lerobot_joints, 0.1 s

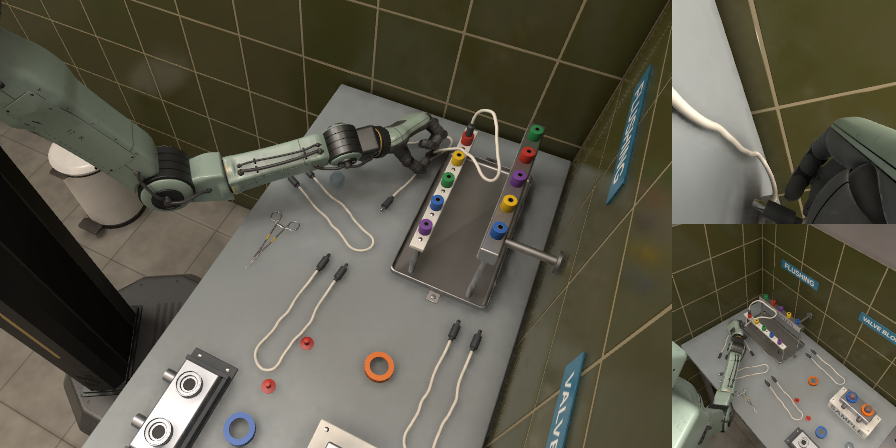R joints -11 19 77 21 -27 -66, 798 167 892, 72 -17 -68, 51 79 35, 16, tips 22 32 128, 23 81 131, 8 52 89, -14 48 79. Torso joints 678. Base. Camera 521 -584 1770, 4 55 -83, 100 -7 0
{"j1.pos": -11.0, "j2.pos": 18.7, "j3.pos": 77.3, "j4.pos": 21.3, "j5.pos": -27.3, "j6.pos": -65.8, "grip.pos": 14, "thumb_x.pos": 22.3, "thumb_y.pos": 31.9, "thumb_z.pos": 128.3, "index_x.pos": 22.9, "index_y.pos": 80.9, "index_z.pos": 130.6, "middle_x.pos": 7.6, "middle_y.pos": 52.5, "middle_z.pos": 89.2, "ring_x.pos": -13.6, "ring_y.pos": 48.0, "ring_z.pos": 79.4, "t1.pos": 678.5, "forward.pos": 0.0, "left.pos": 0.0, "turn_left.pos": 0.0}

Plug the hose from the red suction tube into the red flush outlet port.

{"j1.pos": -10.8, "j2.pos": 19.1, "j3.pos": 76.0, "j4.pos": 22.4, "j5.pos": -26.4, "j6.pos": -67.1, "grip.pos": 14, "thumb_x.pos": 22.3, "thumb_y.pos": 31.7, "thumb_z.pos": 128.3, "index_x.pos": 22.6, "index_y.pos": 80.9, "index_z.pos": 130.6, "middle_x.pos": 7.4, "middle_y.pos": 52.5, "middle_z.pos": 89.4, "ring_x.pos": -13.6, "ring_y.pos": 48.0, "ring_z.pos": 79.4, "t1.pos": 678.5, "forward.pos": 0.1, "left.pos": 0.0, "turn_left.pos": 0.0}
